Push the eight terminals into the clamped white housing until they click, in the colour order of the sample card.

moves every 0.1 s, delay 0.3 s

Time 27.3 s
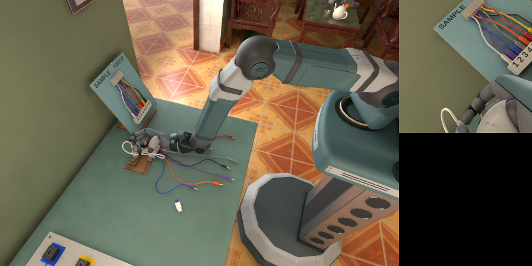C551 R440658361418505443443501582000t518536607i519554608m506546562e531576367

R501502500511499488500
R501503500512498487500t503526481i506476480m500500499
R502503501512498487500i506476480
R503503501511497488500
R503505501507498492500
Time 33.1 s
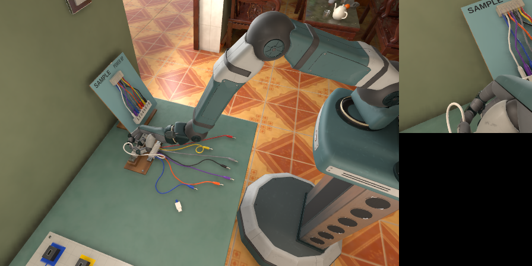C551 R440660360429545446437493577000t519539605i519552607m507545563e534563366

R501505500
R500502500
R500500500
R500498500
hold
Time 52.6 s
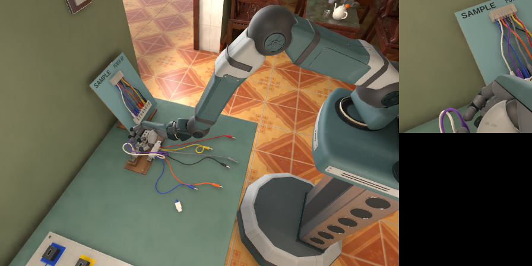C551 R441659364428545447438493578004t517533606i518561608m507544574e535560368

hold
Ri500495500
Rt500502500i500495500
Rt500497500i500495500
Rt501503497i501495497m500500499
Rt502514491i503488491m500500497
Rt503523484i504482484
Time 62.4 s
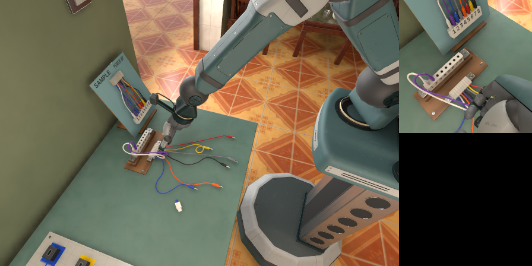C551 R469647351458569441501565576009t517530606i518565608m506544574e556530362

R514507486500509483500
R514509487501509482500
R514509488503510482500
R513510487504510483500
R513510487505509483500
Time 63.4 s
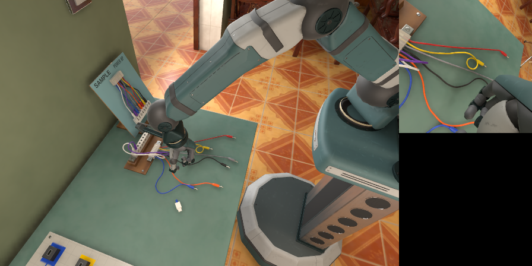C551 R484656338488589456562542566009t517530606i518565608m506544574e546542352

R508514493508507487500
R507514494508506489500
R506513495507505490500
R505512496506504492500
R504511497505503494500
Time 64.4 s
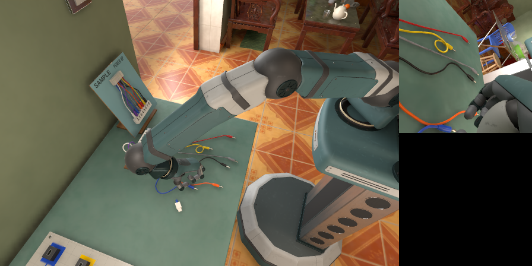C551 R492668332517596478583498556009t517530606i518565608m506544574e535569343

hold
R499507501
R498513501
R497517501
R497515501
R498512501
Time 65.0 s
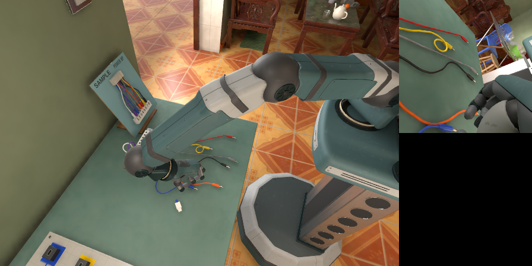C551 R492669332518596479583497556009t517530606i518565608m506544574e534572343

R498508500
R499504500
Ri500499500
hold
hold
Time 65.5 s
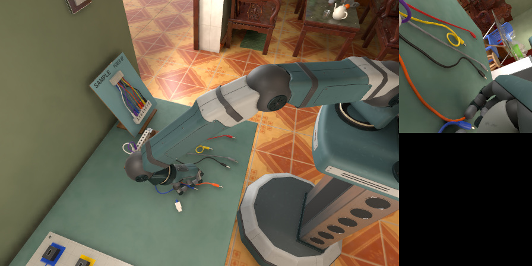C551 R491676332518596479583496555010t517530606i517565608m506544574e533579343

Rt500504500i500495500
hold
Rt500504500
Ri500496501
Ri500496501
Rt500498500i500500501
Rt500500499i500498499
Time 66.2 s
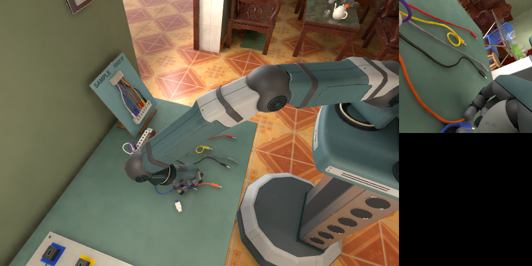C551 R491676332518596479583497555004t517533606i518561607m506544574e533579343

Rt501503498i501496498m500500497
Rt501505498i501494498
Rm500500497
Rt500503499m500500497
Rt500503499i500497499m500500497
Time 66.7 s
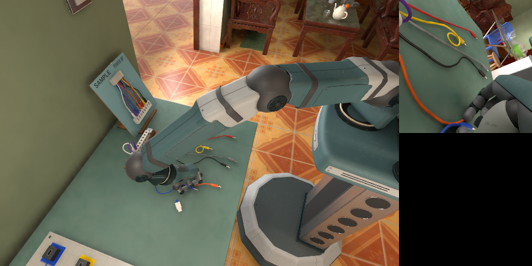C551 R491676332518596479583497555002t517534606i518559607m506544573e533579343

Ri500496499m500500497
Rt500504499m500500497
Ri501496499m500500497
R500502500i501495498m500500497
Rm500500497
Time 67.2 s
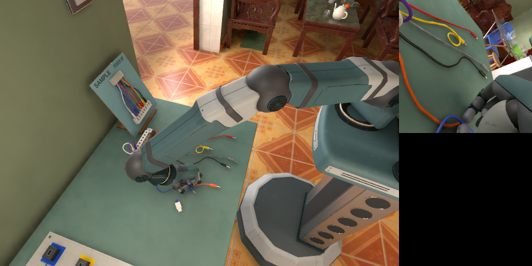C551 R491676332518596479583497555000t518537605i519557606m507544568e533579343

Rm500501498
Rm500501498
hold
hold
R499500500t501506497i501494497
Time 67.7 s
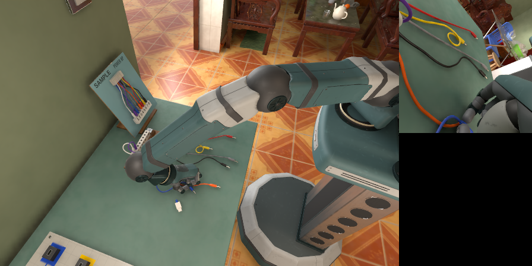C551 R491676332518596479583497555000t518537606i519556607m507544564e533579343

R499497501i501493497
R499494501500501500500
R499491502
R499489502
R499489501
R500493501
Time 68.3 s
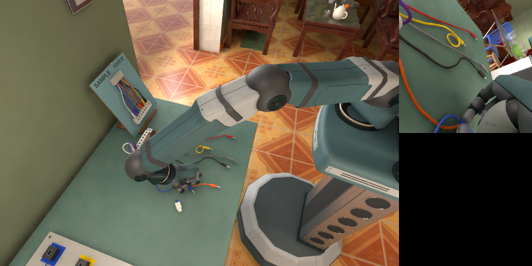C551 R490675333518596479583497555000t518537606i519556607m507545562e533578343

R500497500
hold
hold
R502497505499500501500
R504494510498501503500
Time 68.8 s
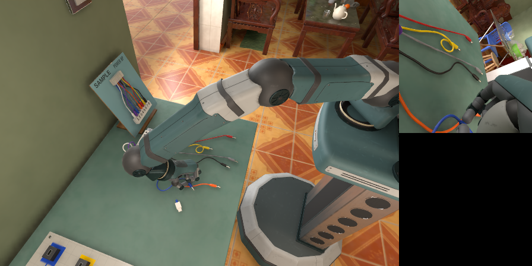C551 R490671333518596479584497555000t518537606i519556607m507545562e533575344

R506491515497501505500
R508489517496501506500
R509487521496501508500
R510486523495501509500
R510484526495501510500
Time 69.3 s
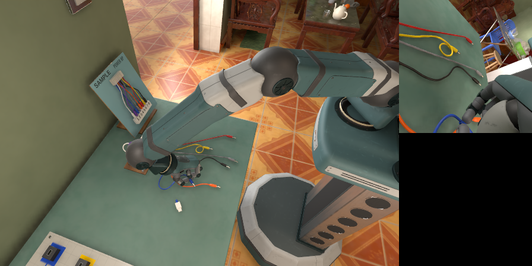C551 R491669337514596476584501554000t518537606i519556607m507545562e534568346

R510483527495501512500
R510483529495501513500
R509483530496501515500
R508483531496501516500
R507484530497500518500
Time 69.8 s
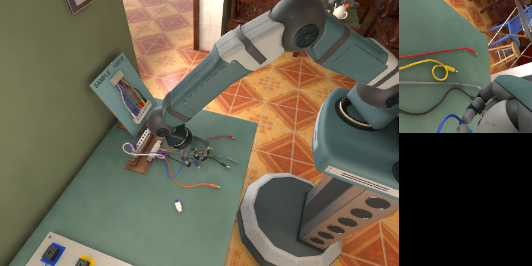C551 R495662349497595468583520552000t518537606i519556607m507545562e542547355

R505485529498499519500
R504487528499498519500
R502490526500497519500
R500492524501497519500
R499493522502497519500
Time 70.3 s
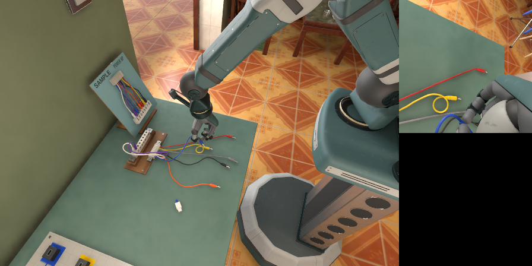C551 R498653365469587462573548549000t518537606i519556607m507545562e557529366

R497494522503496519500
R496494522504496519500
R494495522505496519500
R493496522506496518500
R491496522507496518500
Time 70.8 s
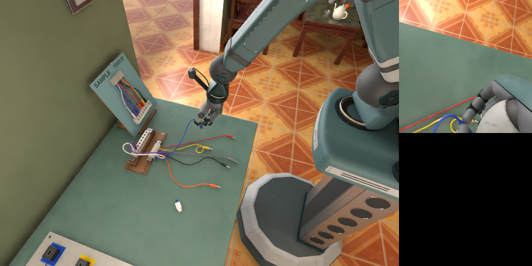C551 R498649376446575462552566554000t518537606i519556607m507545562e568521371

R490497521508496518500
R490498519509496518500
R489498517510496517500t500507497i501493497
R487498516510496517500
R486499513511496516500
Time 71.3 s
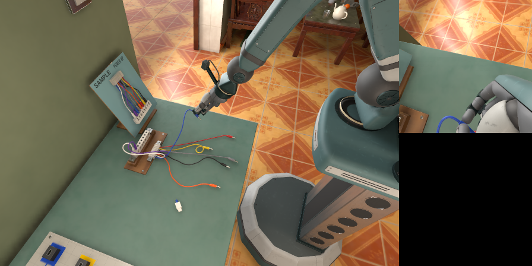C551 R493645388425556464522572566000t518537606i519555607m507545562e570520374

R485500510511495516500
R483501506511495516500
R481501501511494516500
R479501496511493515500
R477502493512493515500
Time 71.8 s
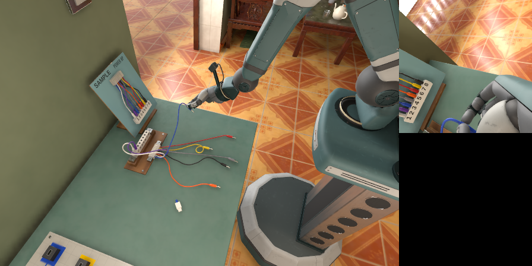C551 R487644394415541466499562578000t518538606i519555608m507545562e563526379

R475502490511493515500
R474502486511493515500
R472502483511493515500
R469503480511493515500
R465504476510493514500
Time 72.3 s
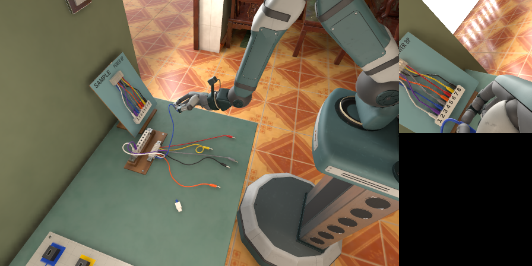C551 R474644393410524463473539588000t518538606i519555608m507545562e551538380

R463505474510493513500
R465508473508493511500
R468512473505494509500
R473514476503495506500
R477515479502496504500
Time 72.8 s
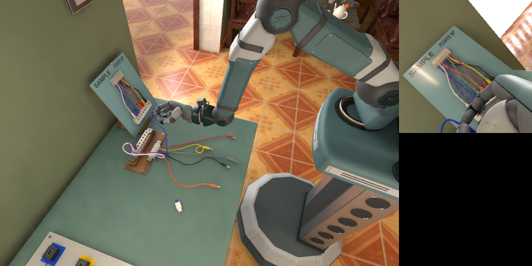C551 R457645382412510454455512589000t518538606i519555608m507545562e539555377

R482514482502497502500
R486513485501497501500
R490510488
R492507491500498500500
hold
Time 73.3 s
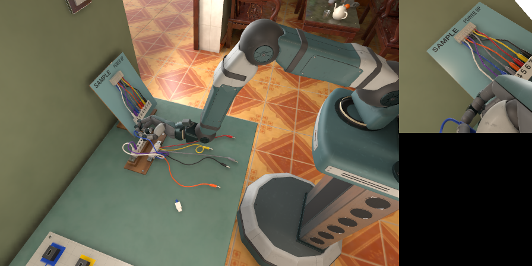C551 R443652370415504447447501585000t518538606i519555608m507545562e532570371

Rt501508496
R500500500500500500500
hold
hold
hold
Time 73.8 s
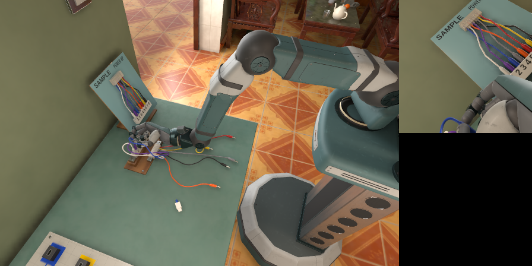C551 R440655366417504445445500584000t518538606i519555608m507545562e531574369

R500500501
hold
R501502502496500501500
R501505503491501501500
R501506503491501500500
R500505501
R502503500499500500500
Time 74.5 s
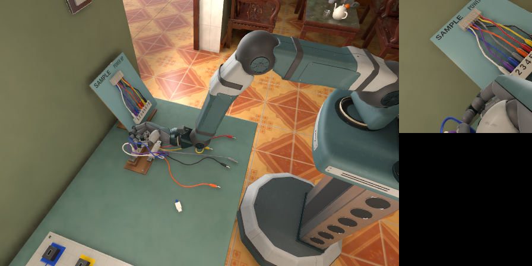C551 R440655366416502445445501584000t518538606i519555608m507545562e531574369

R503502500
R503501500
R503501500
R504501500
R504501500
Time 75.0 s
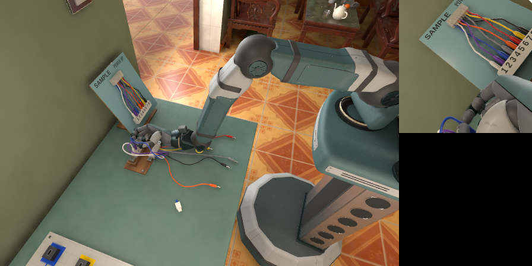C551 R441657367416498445445508583000t518538606i519555608m507545562e531576369

R503502500504500500500
R502503501510500500500
R501503501509500499500
hold
hold
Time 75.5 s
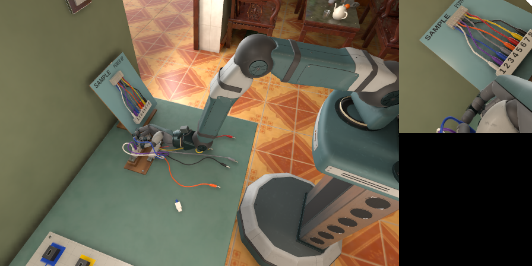C551 R442658367416499445445506584000t518538606i519556608m507545562e531576369

R501503500505500495500
R501503500509500489500i502492495
R501503500511499486500
R501503500511499486500
R501503501511498486500
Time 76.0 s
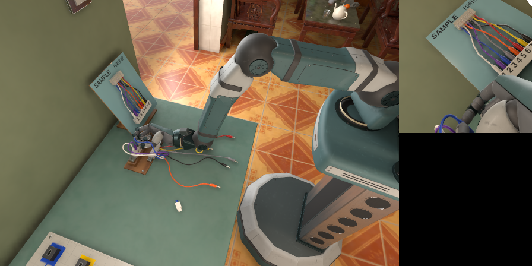C551 R442658367416506446445499584000t519538606i519556608m507545562e531575369

R501504501510498487500
R501502500507498492500
hold
R501502500
R501502500500500499500
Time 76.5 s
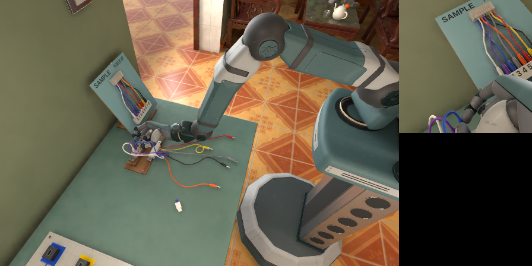C551 R443660367423535447443497582000t520537606i520555608m507545562e534564370

hold
hold
R500502500t498511494i501490494m500500501
R500503500t500518488i503483488m500500502
R501505500t501525482i504477482m500500501
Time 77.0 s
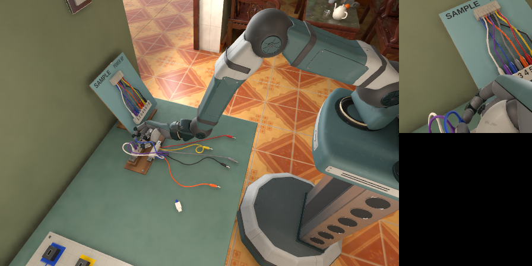C551 R443660367424539447442497581000t520537606i520555608m507545562e535562370

R502508500t502525481
R503509500m500500499
R503511500t501524481i505476481
R504512500
R504513500
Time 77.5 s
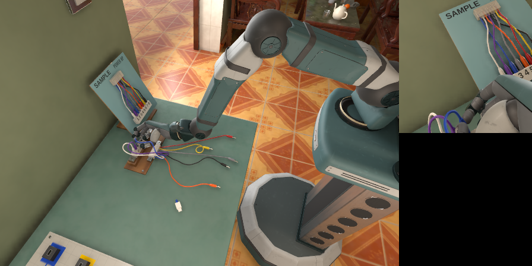C551 R443660367424539448442497581000t520538606i519556608m507545564e534563370

R505513499
R505513499
hold
hold
hold
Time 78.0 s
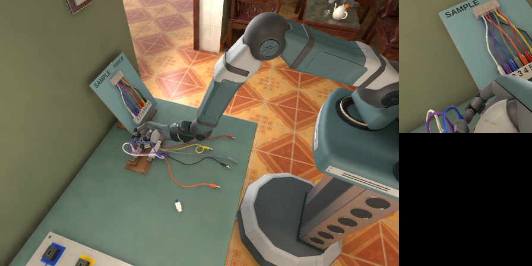C551 R443662367424538448442496581000t523540606i519556608m507545563e534565370

R505513499
R505514499
R506515499
R506515498
hold
hold
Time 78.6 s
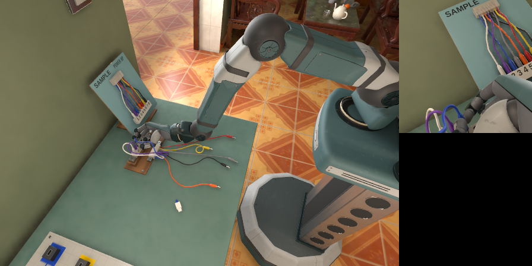C551 R443662367424538448442496581000t524540605i519556609m507545563e534565370

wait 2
R503507499t498515490i503482488
R500502500t499504498i500495498
R499500500t500498500i500501500
R499498500t500497500i500504500
R499495499503499499500t500495500i500506499m500500501
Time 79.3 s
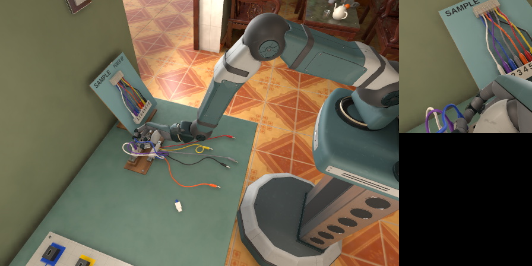C551 R443662367424539448442496581000t525540605i519556609m506545563e534565370

R498491500507498497500t496494501m500499505
R499490500506498498500t494495500i499502499m500498507
R499493500t494498500i499499499m500499507
R499497500t497500500i500499500m500500506
Ri500499500m500500502
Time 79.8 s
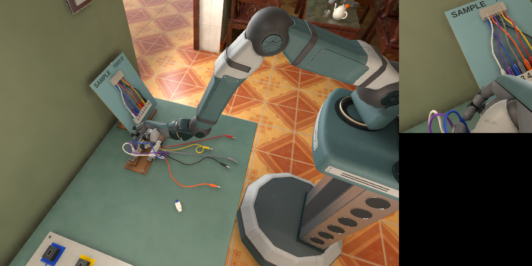C551 R442660367427545449440494580004t523534606i519562608m506544566e535562369

Rm500500502
Rt499500500m500500502
Rt499504500i500495500
Ri501495500
Rt500504500i501495500
Rt500498500i501495500
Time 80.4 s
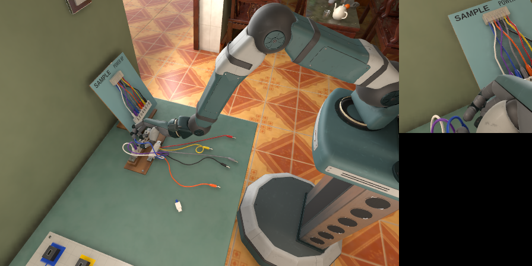C551 R442659367427545449440493580004t518533606i518561608m507543573e536560369

Rt500497500i500495500
Rt500500499i500498499
Rt501512494i502490493m500500498
Rt503521487i504483486m500500497
Rt503523486i504481485m500500497
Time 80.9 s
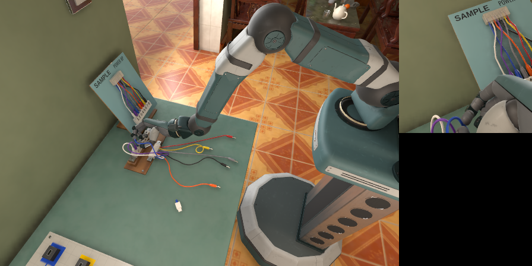C551 R442659367427545449440493580000t517534606i519553608m507543574e536560369

Rt503523484i505480484m500500497
Rt503523484i505479483m500500497
Rt503523484m500500497
Rt503524484m500500497
Rm500500497
